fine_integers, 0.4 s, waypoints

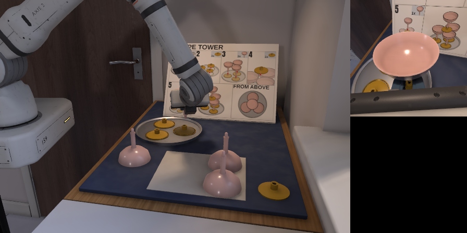R 555 166 106, -15 82 -55, 98 18 0, 11. Camera 582 -761 422, -6 93 -35, 100 6 -2
55502,16573,10635,-14488,-17354,-7824,1094

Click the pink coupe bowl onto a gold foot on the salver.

55188,16550,8588,-13927,-16157,-8686,711
